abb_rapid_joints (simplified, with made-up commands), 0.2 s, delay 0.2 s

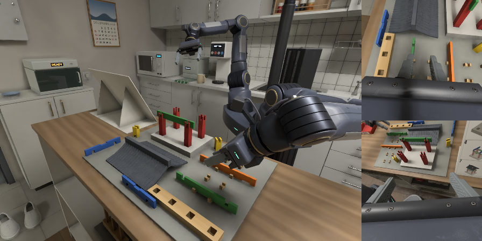R joints -33 -4 -25 105 25 59 123, 410 -108 1202, 29 70 -66, 83 -53 -19, 110. L joints 92 66 99 79 135 -77 -64, 456 477 1002, 47 -57 -68, -77 -64 1, 32. Torso joints 526. Base. Camera 610 846 1269, -16 -91 -38, -99 17 1
T_ROB_R: MoveAbsJ [-32.8,-3.7,-24.6,104.7,24.9,59.1,122.8], v10, fine, tool0;
T_ROB_R: g_MoveTo 110.0;
T_ROB_L: MoveAbsJ [91.9,65.5,99.2,79.0,135.1,-77.1,-63.9], v10, fine, tool0;
T_ROB_L: g_MoveTo 31.9;
Set_torso [526.4];
Set_base [0.0,0.0,0.0];

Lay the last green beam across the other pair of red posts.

T_ROB_L: MoveAbsJ [89.6,69.0,96.6,71.1,133.0,-79.6,-70.4], v200, fine, tool0;
Set_base [0.0,0.1,0.0];
